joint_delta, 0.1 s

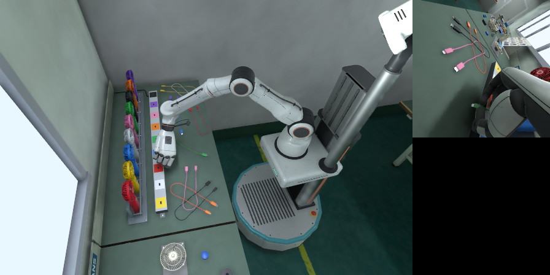R joints 25 49 80 -107 -72 51, 721 -127 16, 36 2 -93, 6 100 4, 0, tips 25 51 154, 26 79 156, 9 62 99, -14 58 88, -30 57 79. Torso joints 480. Base. Camera 675 661 1137, -15 -62 -77, -97 24 -1

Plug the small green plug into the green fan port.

R500505497500501499500t500501500i500499500m500500500r500500500l500500500 B500500500
